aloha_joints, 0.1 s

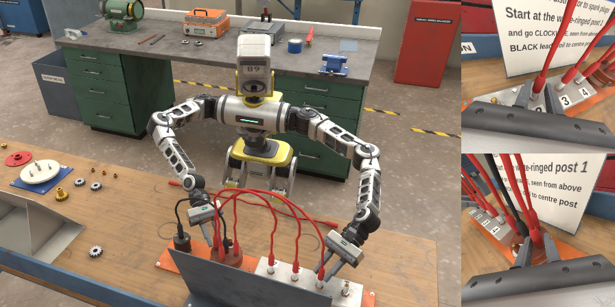R joints 103 15 -118 75 -111 15 45, 648 51 120, 64 59 -50, 68 -73 0, 24. L joints 87 58 -93 57 -39 40 -59, 664 393 115, 73 -47 -49, -54 -84 0, 27. Torso joints 340. Base. Camera 1430 411 1070, -76 -29 -58, -33 94 -3
[1.525, 1.013, -1.626, 0.991, -0.684, 0.701, -1.037, 0.24, 1.803, 0.258, -2.052, 1.306, -1.930, 0.253, 0.781, 0.22, 0.340, 0.000, 0.000, 0.000]

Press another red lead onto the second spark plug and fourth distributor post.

[1.526, 1.008, -1.628, 0.983, -0.685, 0.705, -1.032, 0.29, 1.806, 0.254, -2.056, 1.306, -1.922, 0.259, 0.775, 0.29, 0.341, 0.000, 0.000, 0.000]
